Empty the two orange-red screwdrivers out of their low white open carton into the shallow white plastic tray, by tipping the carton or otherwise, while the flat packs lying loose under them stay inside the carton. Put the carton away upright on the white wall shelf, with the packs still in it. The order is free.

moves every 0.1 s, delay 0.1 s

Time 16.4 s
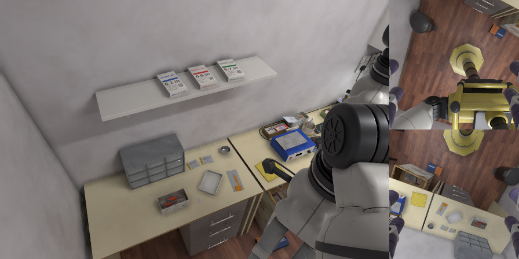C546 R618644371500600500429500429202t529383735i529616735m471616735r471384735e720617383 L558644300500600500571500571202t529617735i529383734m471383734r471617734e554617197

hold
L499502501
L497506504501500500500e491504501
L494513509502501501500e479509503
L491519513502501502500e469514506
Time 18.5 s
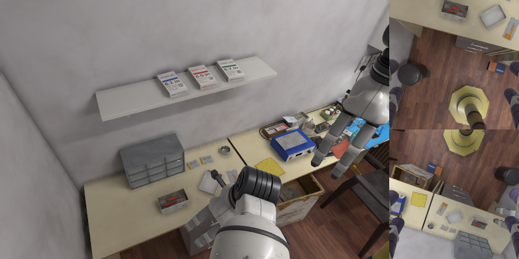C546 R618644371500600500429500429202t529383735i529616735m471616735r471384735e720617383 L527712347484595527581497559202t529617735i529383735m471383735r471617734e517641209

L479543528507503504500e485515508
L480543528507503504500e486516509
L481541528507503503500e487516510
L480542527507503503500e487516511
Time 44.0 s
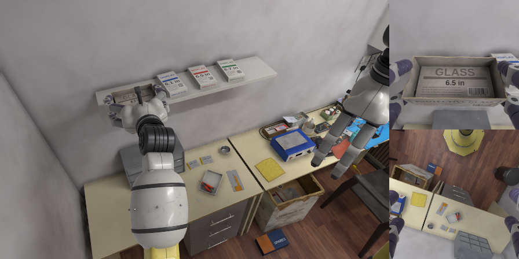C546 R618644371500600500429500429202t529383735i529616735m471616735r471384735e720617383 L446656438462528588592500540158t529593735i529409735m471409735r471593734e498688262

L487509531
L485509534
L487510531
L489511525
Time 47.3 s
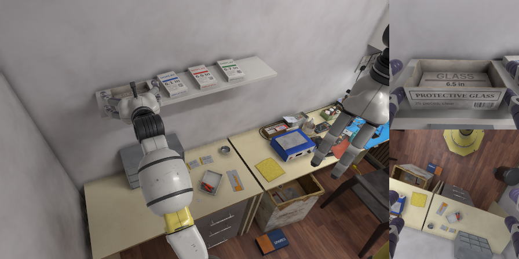C546 R618644372500600500429500429202t529383735i529616735m471616735r471384735e720617383 L436667460462528588592500540192t530609735i529391735m471391734r471609734e516692290

L508488483
L511486478
L514483473
L518479469
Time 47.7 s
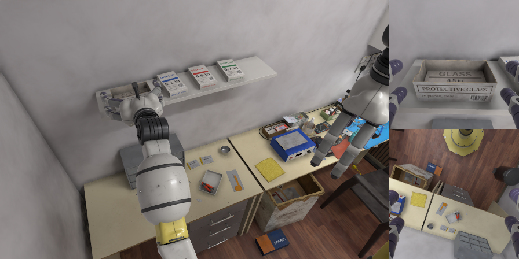C546 R618644371500600500429500429202t529383735i529616735m471616735r471384735e720617383 L440662453460527588591500541192t530609735i529391735m471391734r471609734e508690280

L522478465
L522479467
L519481471
L513488481
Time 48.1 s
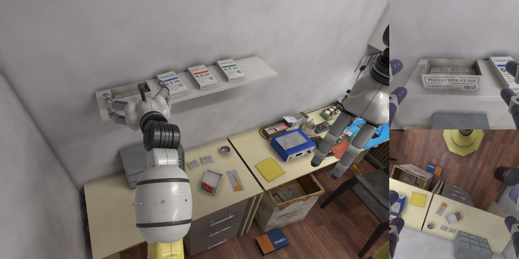C546 R618644371500600500429500429202t529383735i529616735m471616735r471384735e720617383 L448653438460526588591500541192t530609735i529391735m471391734r471609734e499686263

L508493489
L503497496
hold
hold
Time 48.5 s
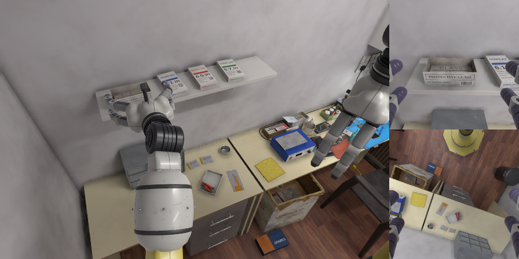C546 R618644371500600500429500429202t529383735i529616735m471616735r471384735e720617383 L451650434461527588592500540192t530609735i529391735m471391734r471609734e497685258

hold
hold
hold
hold
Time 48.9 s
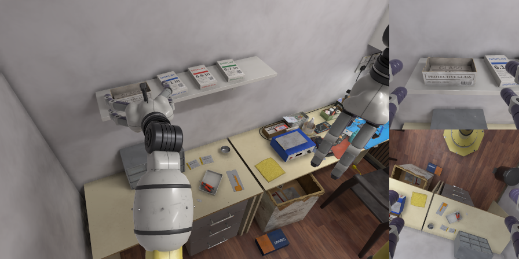C546 R618644371500600500429500429202t529383735i529616735m471616735r471384735e720617383 L451650434462528588592500540192t530609735i529391735m471391734r471609734e498685258

hold
hold
hold
hold
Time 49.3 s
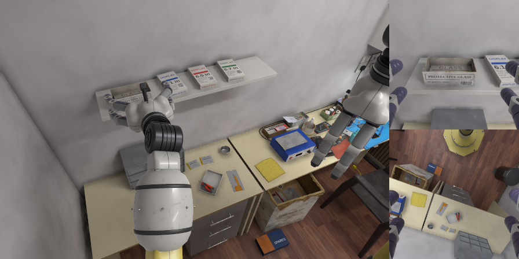C546 R618644371500600500429500429202t529383735i529616735m471616735r471384735e720617383 L451650434462528588592500540192t530609735i529391735m471391734r471609734e498685258

done
